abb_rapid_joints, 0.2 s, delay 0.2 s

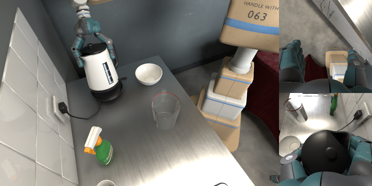R joints 12 82 55 116 -83 16, 485 -678 221, 48 43 -76, 67 -74 0, 120, tips 0 -73 180, 43 72 183, 14 72 183, -14 72 183, -43 72 183. L joints 49 13 57 15 -105 97, 654 240 35, 0 0 -100, 0 -100 0, 156, tips 0 97 180, 43 -93 183, 14 -93 183, -14 -93 183, -43 -93 183. Torso joints 614. Camera 958 -206 719, -55 -30 -78, -41 91 -7
T_ROB_R: MoveAbsJ [11.7,82.4,55.1,116.2,-82.7,15.7], vmax, fine, tool0;
T_ROB_R: g_MoveTo 119.7;
T_ROB_R: Set_thumb [0.0,-73.2,180.4];
T_ROB_R: Set_index [42.7,72.3,183.3];
T_ROB_R: Set_middle [14.2,72.2,183.3];
T_ROB_R: Set_ring [-14.2,72.4,183.3];
T_ROB_R: Set_little [-42.7,72.2,183.3];
T_ROB_L: MoveAbsJ [49.5,13.3,56.9,15.3,-104.5,97.1], vmax, fine, tool0;
T_ROB_L: g_MoveTo 156.4;
T_ROB_L: Set_thumb [0.0,96.6,180.2];
T_ROB_L: Set_index [42.7,-93.4,183.4];
T_ROB_L: Set_middle [14.2,-93.4,183.4];
T_ROB_L: Set_ring [-14.2,-93.4,183.4];
T_ROB_L: Set_little [-42.7,-93.4,183.4];
Set_torso [614.5];

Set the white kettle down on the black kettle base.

T_ROB_R: MoveAbsJ [11.0,81.5,53.6,116.3,-83.1,13.2], vmax, fine, tool0;
T_ROB_R: g_MoveTo 104.8;
T_ROB_R: Set_thumb [0.0,-50.6,181.4];
T_ROB_R: Set_index [42.7,62.2,184.3];
T_ROB_R: Set_middle [14.2,62.2,184.3];
T_ROB_R: Set_ring [-14.2,62.1,184.3];
T_ROB_R: Set_little [-42.7,62.0,184.3];
T_ROB_L: MoveAbsJ [49.4,13.4,57.0,15.3,-104.5,97.1], vmax, fine, tool0;
